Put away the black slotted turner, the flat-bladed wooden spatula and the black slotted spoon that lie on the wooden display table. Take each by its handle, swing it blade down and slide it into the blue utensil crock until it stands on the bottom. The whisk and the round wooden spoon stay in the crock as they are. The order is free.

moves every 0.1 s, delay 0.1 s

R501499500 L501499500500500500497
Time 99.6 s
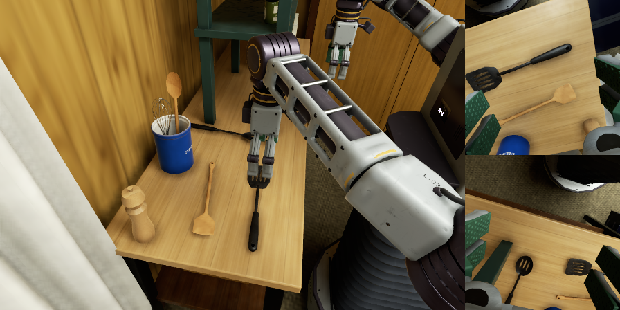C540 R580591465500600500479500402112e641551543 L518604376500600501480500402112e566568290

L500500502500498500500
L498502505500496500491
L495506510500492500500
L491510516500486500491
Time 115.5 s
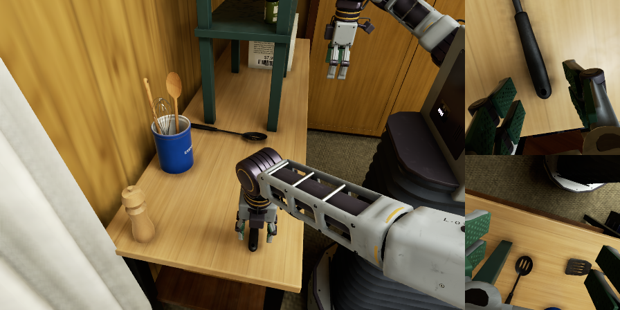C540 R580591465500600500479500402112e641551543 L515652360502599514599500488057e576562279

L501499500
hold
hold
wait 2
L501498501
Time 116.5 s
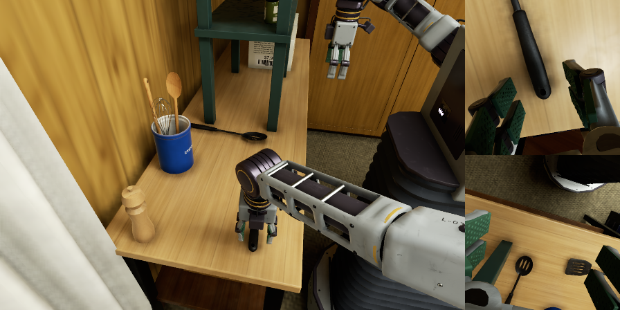C540 R580591465500600500479500402112e641551543 L515652361502599514599500488057e575562279

L501505502
L501511503500500500493
L502517503
L502518502500499500491
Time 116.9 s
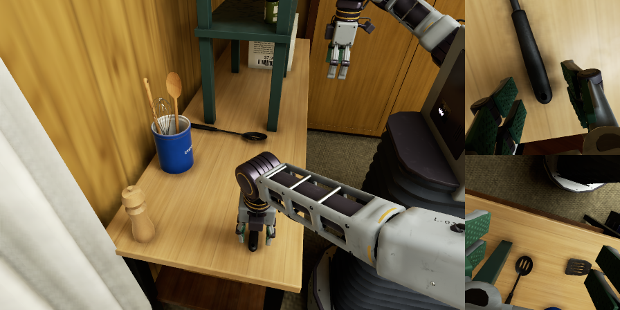C540 R580591465500600500479500402112e641551543 L515657362502599514599500488050e574564281

L501514501
L501510500
L501504500
hold
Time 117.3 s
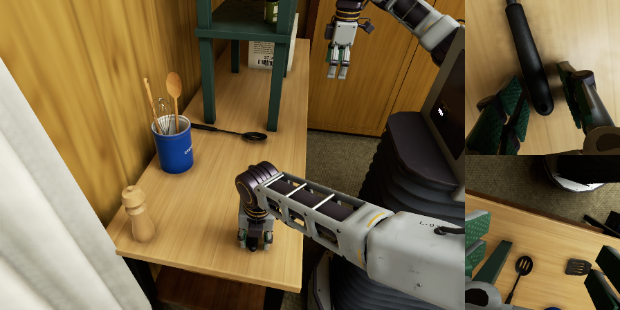C540 R580591465500600500479500402112e641551543 L515662362502599514599500489045e573565282

hold
L501499500500500500460
L501499500500500500460
L501499500500500500460
L501498500500500500469
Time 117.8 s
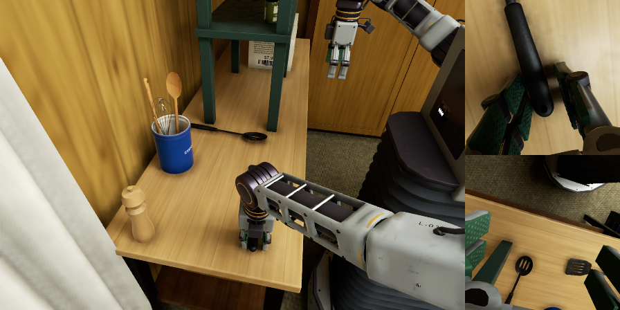C540 R580591465500600500479500402112e641551543 L515662362502599514599500489024e572566282

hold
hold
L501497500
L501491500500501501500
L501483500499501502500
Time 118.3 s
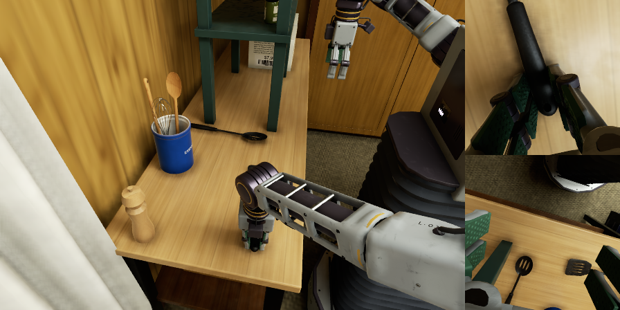C540 R580591465500600500479500402112e641551543 L515662362502599513599500489024e573565281

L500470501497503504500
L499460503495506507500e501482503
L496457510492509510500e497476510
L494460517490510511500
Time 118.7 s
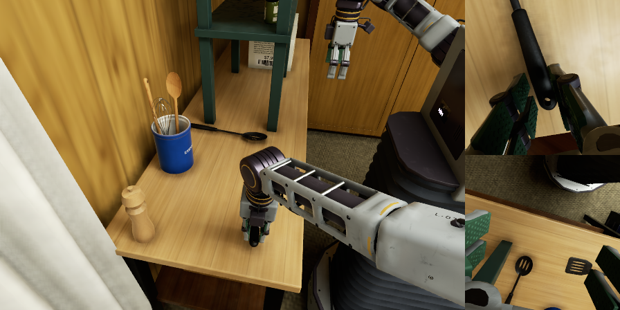C540 R580591465500600500479500402112e641551543 L515649363495600508598507482024e574558282

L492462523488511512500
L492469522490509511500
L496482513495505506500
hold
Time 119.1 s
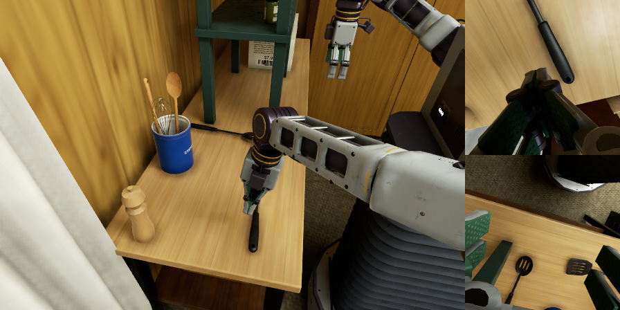C540 R580591465500600500479500402112e641551543 L511635372479598496593518467000e570551289

hold
L502501495501499499510
L503504492503497497534
L505509485505495494500
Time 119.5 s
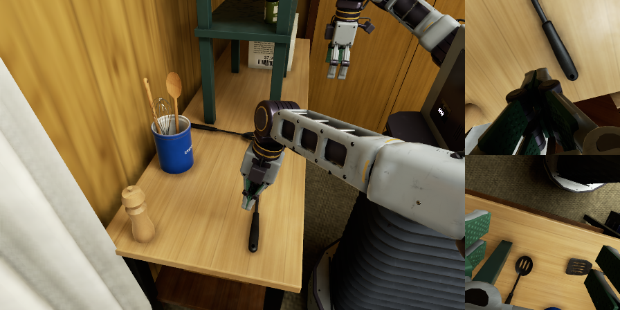C540 R580591465500600500479500402112e641551543 L512635371480598496593518468001e571552288

L507513479507493492540
L507518478509492490528
L506522482509492489512
L504526488508493491500
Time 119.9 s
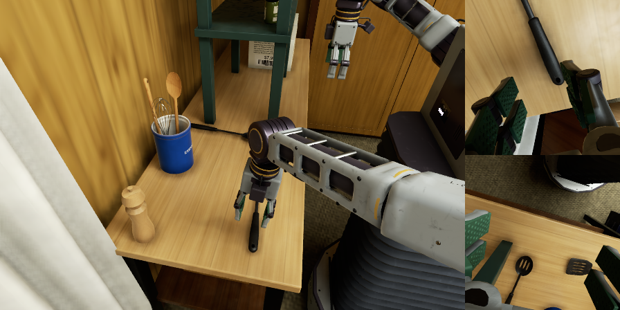C540 R580591465500600500479500402112e641551543 L514642363493600506597508479056e575559280

L503527495506494493500
L502521498504496495500
L502514499502498498500
L502506499501499500500
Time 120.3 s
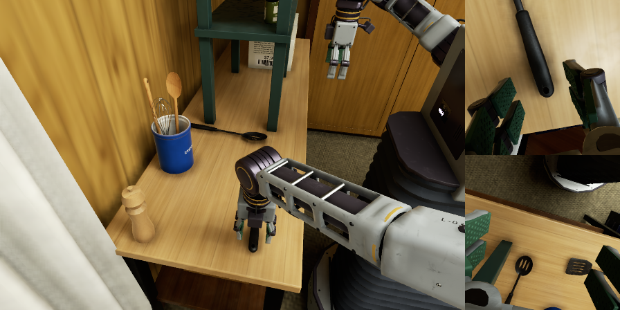C540 R580591465500600500479500402112e641551543 L514653360502599513599500487058e575564279

hold
L501498500500500500500
hold
L501500500e497497504
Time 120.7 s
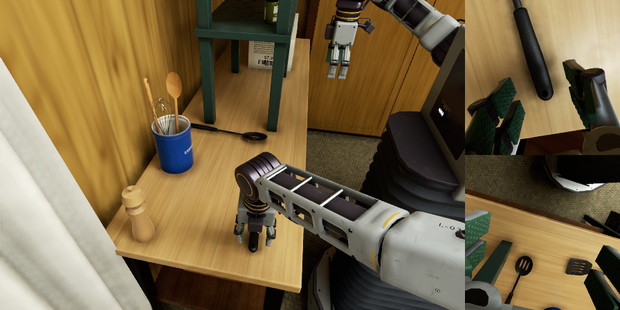C540 R580591465500600500479500402112e641551543 L515654360502599514599500488058e575564279

L501505500
L501510500500500500493
L501516500
L500518500500499500488
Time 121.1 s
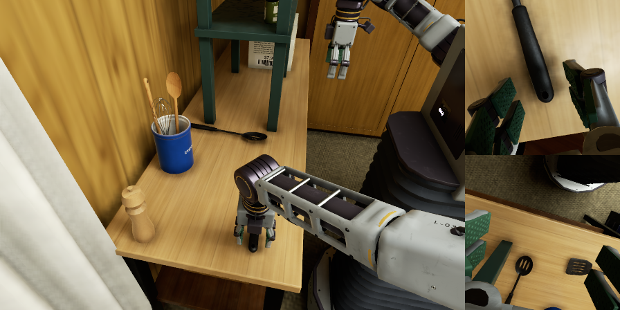C540 R580591465500600500479500402112e641551543 L515657360502599514599500487053e574564280

L500515500
L501510500
hold
hold
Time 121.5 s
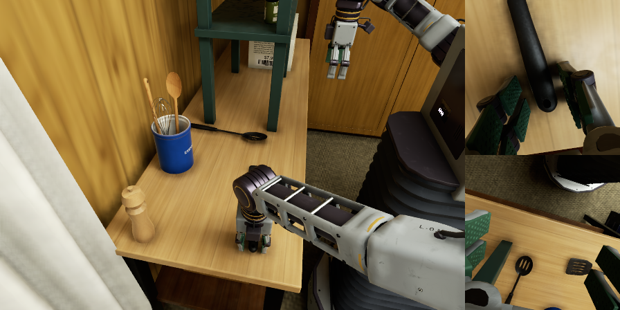C540 R580591465500600500479500402112e641551543 L514662360501599514599500488045e573566281

L502504499500500500490
L502504499501500499490
L502504499501500499490
L502504500501500500490
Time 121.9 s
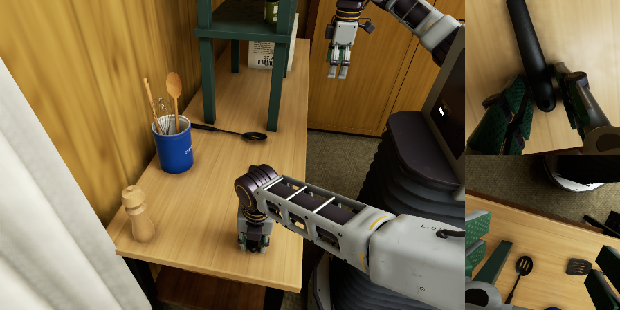C540 R580591465500600500479500402112e641551543 L514662360501599514599500488036e573566281

L502504500500500500490
L502504499500500499471
hold
L502504499
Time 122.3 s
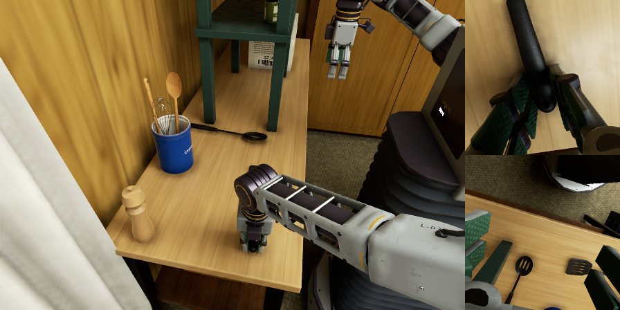C540 R580591465500600500479500402112e641551543 L514662360502599513599500488024e573566281

L502500499501501500500
L502493499500501500500
L501480500499502502500
L500465502496504506500e503484500
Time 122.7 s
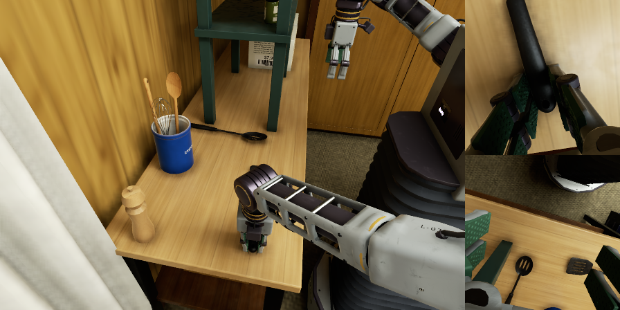C540 R580591465500600500479500402112e641551543 L514661360501599513599500487024e574565280

L499457506493507509500e500479505
L496457514491510511500e495478512
L493459521490511512500e490479519
L491462526489511512500e487477526
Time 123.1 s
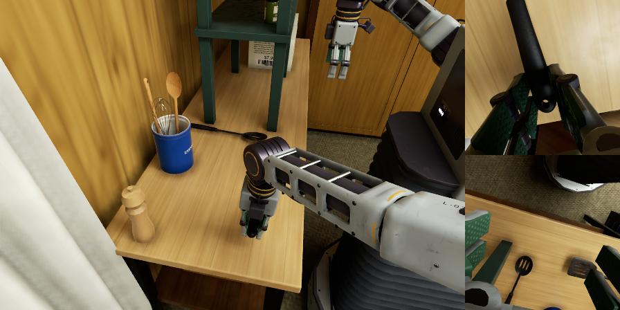C540 R580591465500600500479500402112e641551543 L513644364488599503596512475024e573556284

L490463528490510512500e487475530
L490463529490510513500e488477530
L491462528490511513500e490479530
L491463528490511513500e492479531
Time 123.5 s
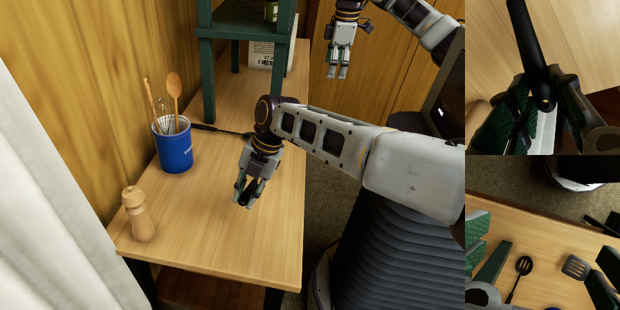C540 R580591465500600500479500402112e641551543 L508629376469595490587524458024e568545296

L490463528490511513500e494479532
L490463528490511512500e495480532
L490463528490511512500e497481531
L490463528490511513500e498481531
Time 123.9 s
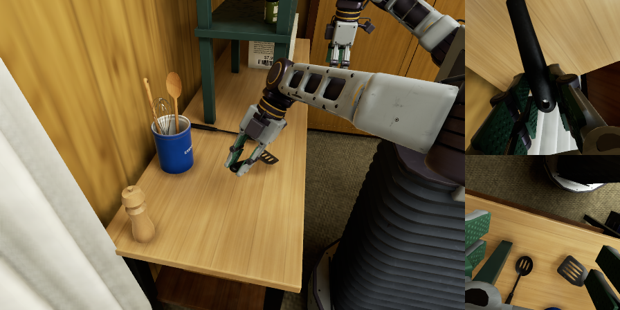C540 R580591465500600500479500402112e641551543 L503613389451585482574530440024e566536310

L491464528490511513500e500483530
L491463528491510513500e501483530
L491464527490510512500
L490462528490511512500
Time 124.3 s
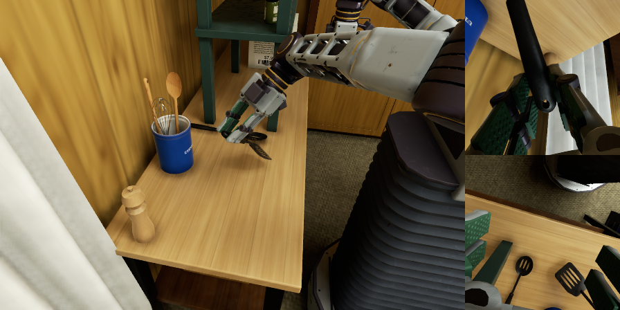C540 R580591465500600500479500402112e641551543 L499598401433571479558532425024e567528322

L491463528490511513500
L491462528490511513500
L491462528490512513500
L490462528490512513500
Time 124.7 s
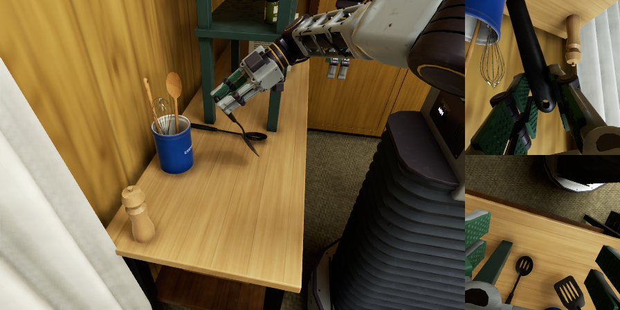C540 R580591465500600500479500402112e641551543 L494583413418555481539528412024e570522333

L491463528490511513500
L491462529490511513500
L491463528490511513500
L491462528490512513500e509492519
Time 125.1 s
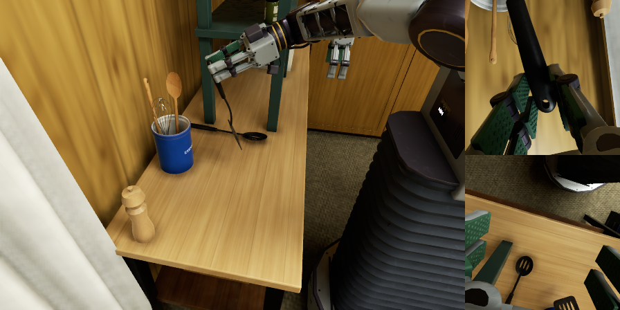C540 R580591465500600500479500402112e641551543 L490567426407536488520519404024e573518342

L491462528490512513500e509492518
L491463527490511512500
L488466524491511512500
L484471520492510511500
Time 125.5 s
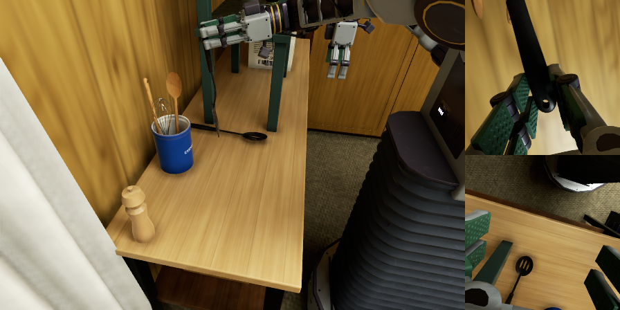C540 R580591465500600500479500402112e641551543 L485552439401517499501505400024e576515348

L483479512493508509500
L486487505495506506500
L490493501497504504500
hold
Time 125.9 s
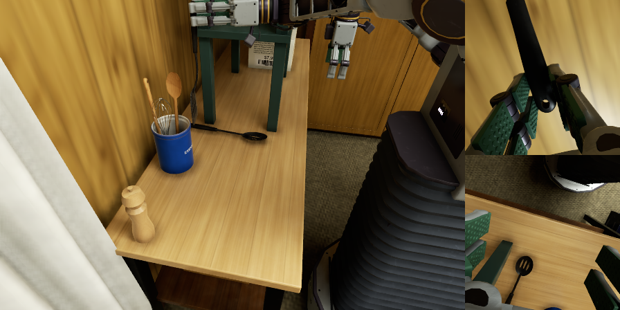C540 R580591465500600500479500402112e641551543 L479544444401506509491495401024e576516350

hold
hold
hold
hold
hold
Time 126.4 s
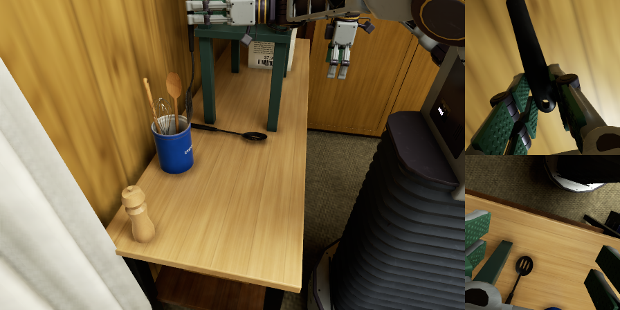C540 R580591465500600500479500402112e641551543 L478544444401505509490494401024e576516350

L500499496
hold
L501498497
hold
hold
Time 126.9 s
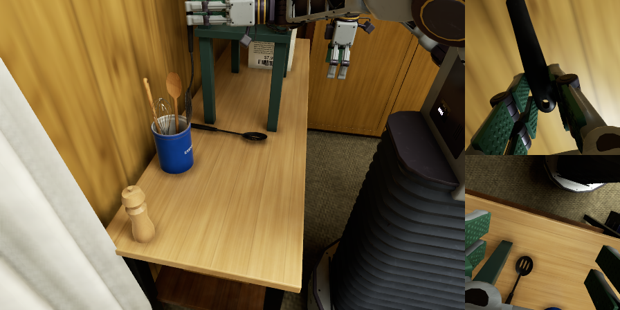C540 R580591465500600500479500402112e641551543 L478545444401505509491494401024e576516349

L495498500
L487499501
L479504502
L477511502501501501500
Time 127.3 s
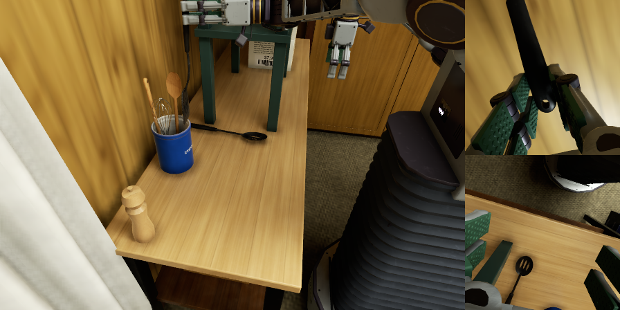C540 R580591465500600500479500402112e641551543 L472545445401505509491494401024e574518352

L483523500
L491533498501502499500
L494538496501503497500
L493539494501504496500
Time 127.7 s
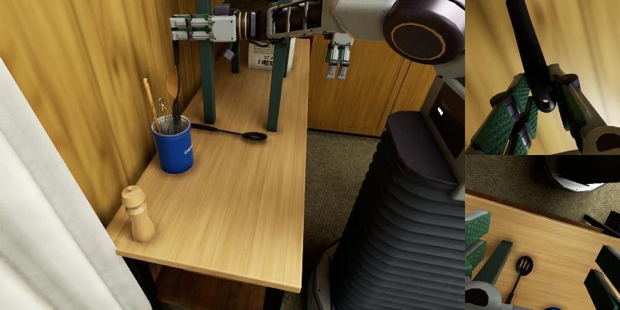C540 R580591465500600500479500402112e641551543 L466558445401506512488496401024e569525353

L492538493501505495500
L490537493501506495500
L487534495500507494500
L484530497500507493500
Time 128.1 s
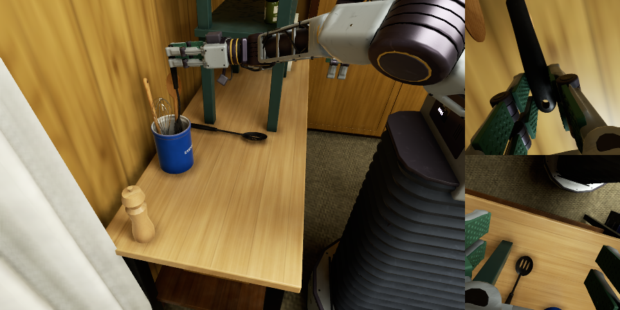C540 R580591465500600500479500402112e641551543 L461575443403514520479498402024e565531349

L482524498500507492500
L482521500499506491500
L482516501498504492500e491521502
L482512503498503492500e491522506
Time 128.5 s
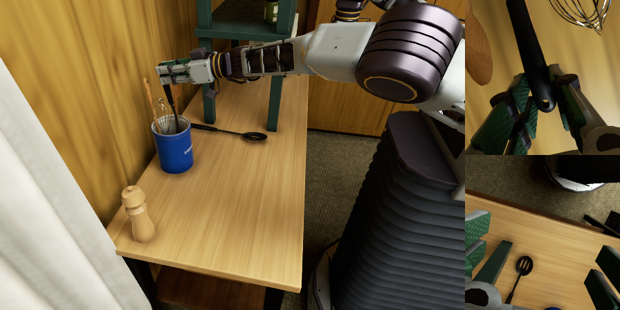C540 R580591465500600500479500402112e641551543 L453585443407526527472500404024e561538348

L483511503498502493500e492522510
L485508504498501494500e493522512
L490506503499500495500
L494502501500500497500
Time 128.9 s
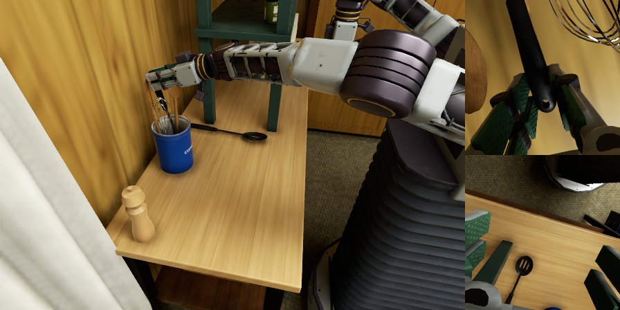C540 R580591465500600500479500402112e641551543 L446590445411536528470500405024e558545351

L498502500500500499500
hold
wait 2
L501502499
L501504499500500500518
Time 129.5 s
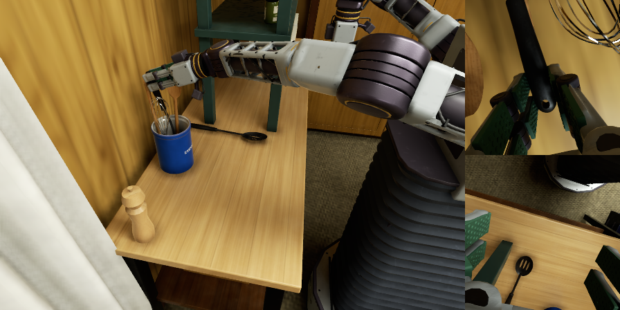C540 R580591465500600500479500402112e641551543 L445590445411537528470500405024e558546352

hold
hold
hold
L503497498
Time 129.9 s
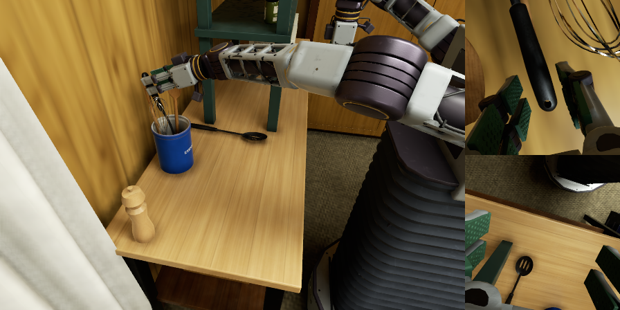C540 R580591465500600500479500402112e641551543 L444592445411537528470500405042e558547353

L508494496
L514491494
L525487490500500499500
L535484487500500497500
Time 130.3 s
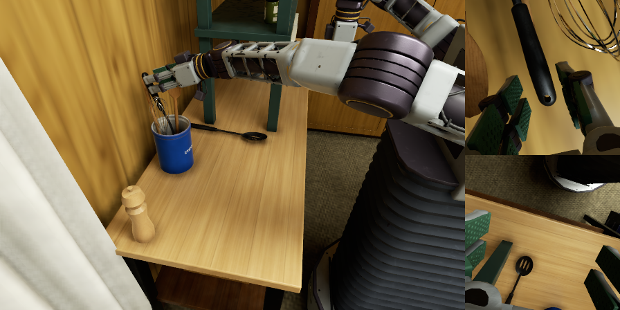C540 R580591465500600500479500402112e641551543 L449589444411537528470500405042e559542348

L544484485499500493500
L548487484498501490500
L549491484497501489500
L547496487497501488500
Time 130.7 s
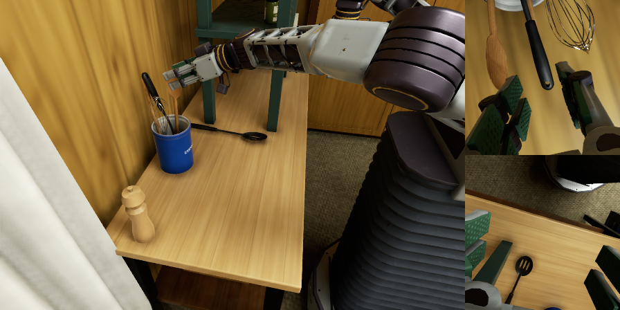C540 R580591465500600500479500402112e641551543 L467584438416546528469502405042e564531335

R500499499 L541505497497501487500
L532516507497500487500
L523529519498500487500e495507521
L518537527498501487500
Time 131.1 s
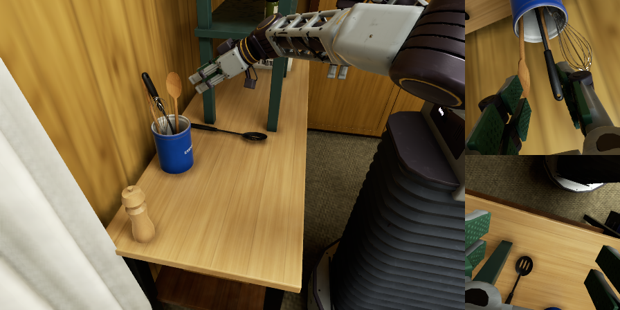C540 R580591465500600500479500402112e641551543 L483588439425561527469504405042e565530335

L516541531497501487500
L516539530497501488497
L516538530498501488500
L516539529499501488500
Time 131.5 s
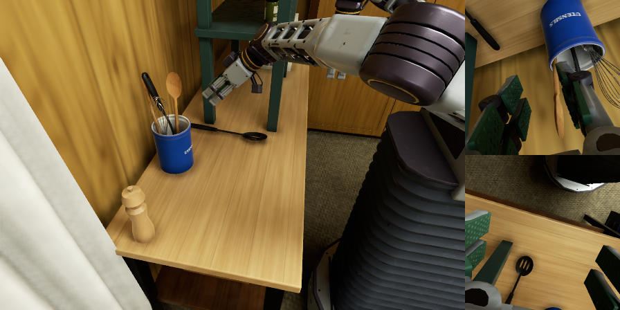C540 R580591465500600500479500402112e641551543 L489606452438575525469506405039e561539349

L515539529498501488500
L515539530498501488500
L516539531498501488500
L516539531498501488500
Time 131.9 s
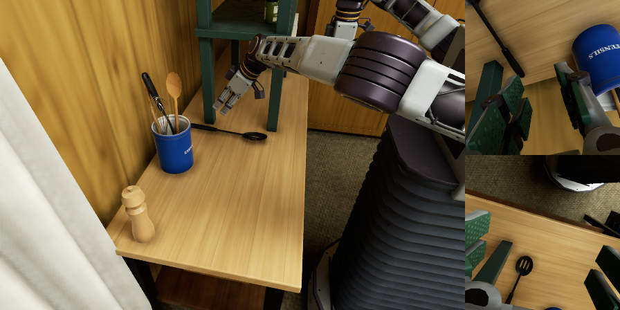C540 R580591465500600500479500402112e641551543 L495623466454586523469509405039e559552363

L515540528498501489500
L514540526499501489500
L512539521499501490500
L510537516499501492500
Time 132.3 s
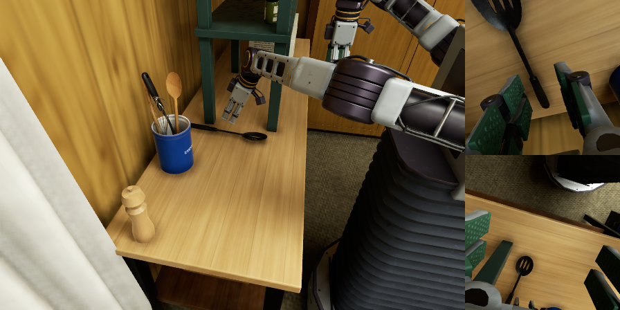C540 R580591465500600500479500402112e641551543 L500641478470593521469511405039e563569379

L507528510500501495500
L504517505
L502506501500500500500
hold
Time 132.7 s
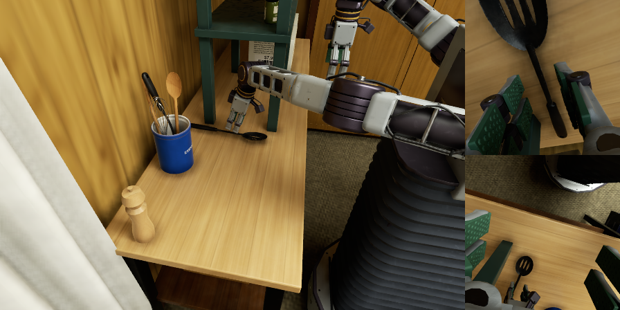C540 R580591465500600500479500402112e641551543 L502652483476595520469512406039e566577385

hold
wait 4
L502498498
hold
hold
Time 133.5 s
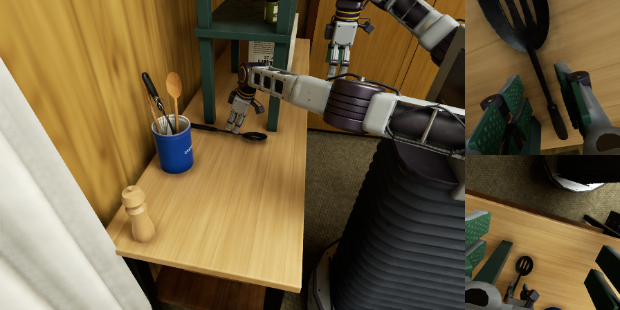C540 R580591465500600500479500402112e641551543 L503652483476595520469512406039e566577385

hold
L501504500
L500510502500500500495
L501515502
L501516500501500500491
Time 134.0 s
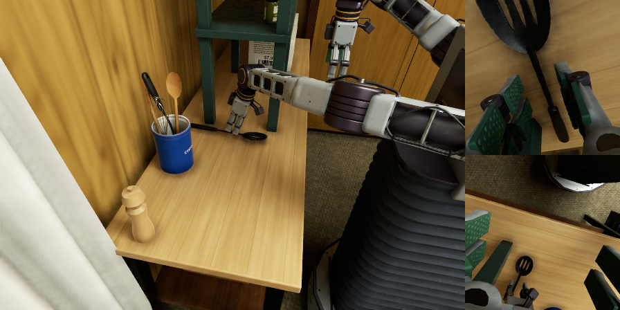C540 R580591465500600500479500402112e641551543 L502656484476595520469512406035e569580388

L502514499
L500509498
hold
L502502498500500501470
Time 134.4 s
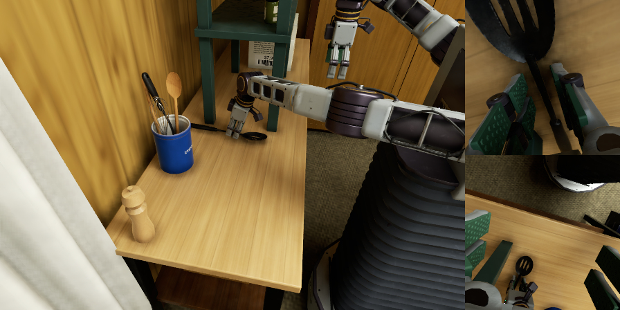C540 R580591465500600500479500402112e641551543 L502661484476595520469512406030e570584390

hold
hold
hold
hold
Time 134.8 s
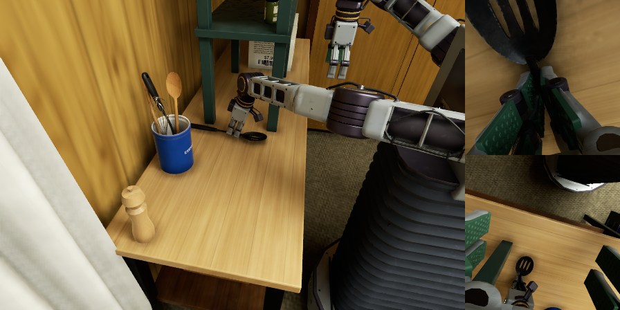C540 R580591465500600500479500402112e641551543 L502661484476595520469512406008e570583390

L503499497500499500500
L505497495500497500500
L509496490500492500500
L512495485500488500500
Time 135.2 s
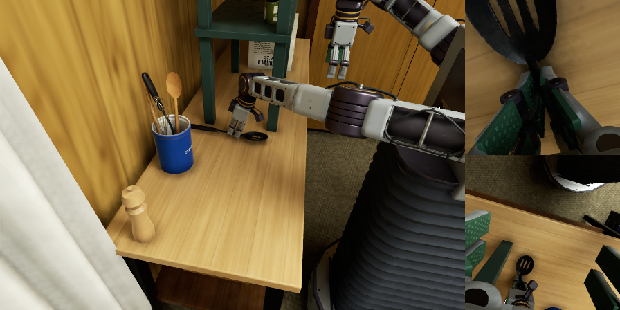C540 R580591466500600500479500402112e641551543 L504661482475595518475512404008e567581387

L515495481500486500500
Re499501500 L517496480500485500500e492482487
L517498480500484500500e494484491
L517498480500483499500e496485492
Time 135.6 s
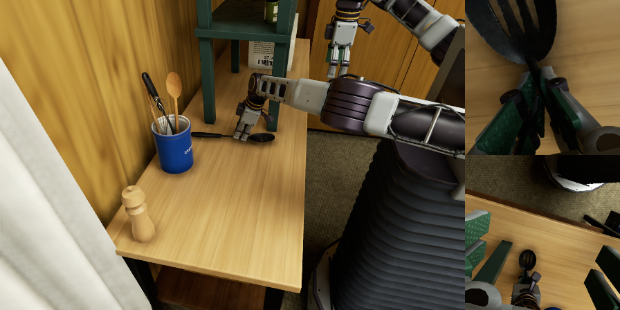C540 R580591465500600500479500402112e641551543 L510660475471595513496512401008e563572379

L516498480500484499500e497486493
L516497480500484500500e497489494
L517497481499483500500
L517498480499483500500
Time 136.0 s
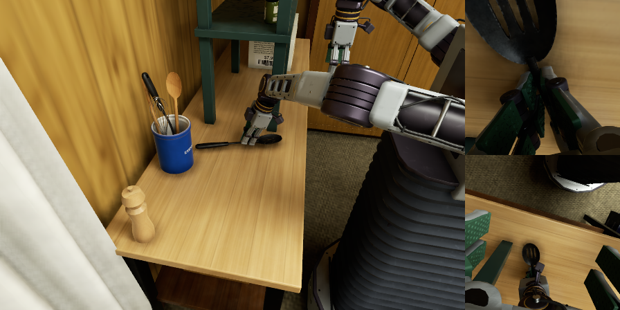C540 R580591465500600500479500402112e641551543 L517660467469595506521512403008e561565375

L517498481500484500500
L516498481500484500500
L516499481500485500500
L514499483500487500500
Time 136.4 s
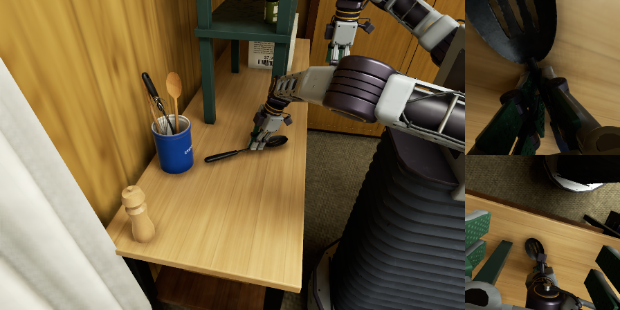C540 R580591465500600500479500402112e641551543 L524660460468595498543513411008e561560372

L511499488499490500500
L507499492499493500500
L504498496
L502498498500499500500
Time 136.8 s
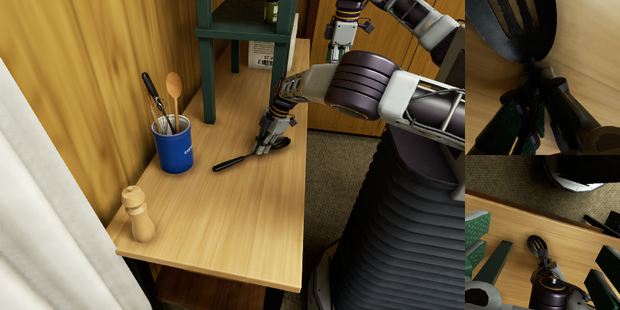C540 R580591465500600500479500402112e641551543 L527661456469595494552512416008e561559371

hold
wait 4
L501499500
hold
hold
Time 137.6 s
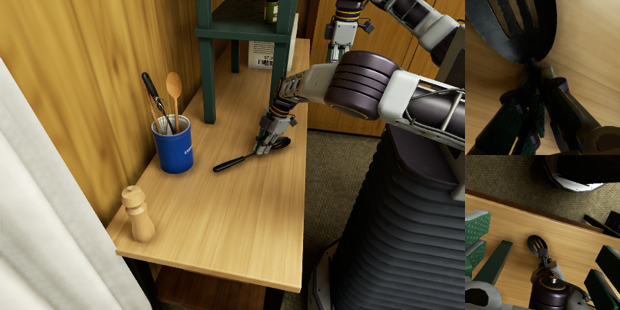C540 R580591465500600500479500402112e641551543 L527661456469595494552512416008e561559372

hold
L500498498500500500526
hold
L501498499
hold
